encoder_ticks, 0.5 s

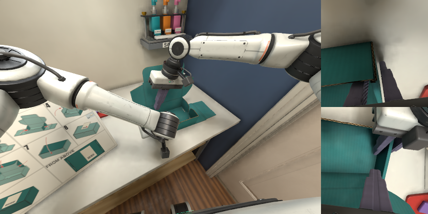R joints 105 29 -102 90 110 -70 44, 502 -50 122, 4 29 -96, -25 93 27, 0. L joints 101 -2 -116 105 -117 82 -53, 462 -15 24, 57 14 -81, -24 97 0, 22. Torso joints 295. Base. Head -9 45. Camera 151 -12 467, 70 -11 -70, -15 -99 0
3241,2375,891,3071,3302,1252,2544,0,3200,2025,733,3242,716,2981,1445,22,295,0,0,2048,1949,2556

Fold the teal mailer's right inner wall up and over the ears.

3252,2484,863,3031,3314,1180,2399,41,3200,2029,731,3234,715,2975,1436,6,296,0,0,2048,1949,2556
